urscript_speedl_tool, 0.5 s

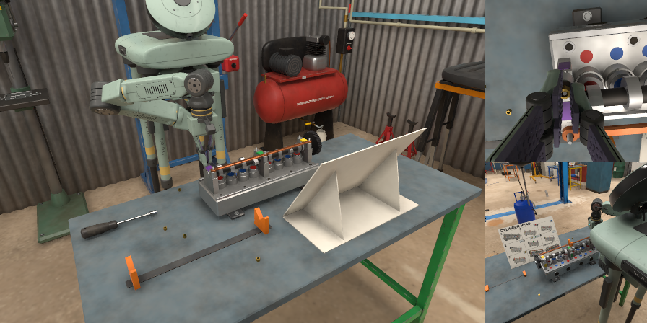R -132 475 927, 0 100 0, 91 0 41, 6. Base. Camera 652, -1 47 88, 100 3 0

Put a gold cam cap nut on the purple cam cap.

speedl(in_tool([-0.001, -0.001, 0.000, 0.00, 0.01, 2.15]), a=5)
rq_move(245)
set_base([0.000, 0.000, 0.000])
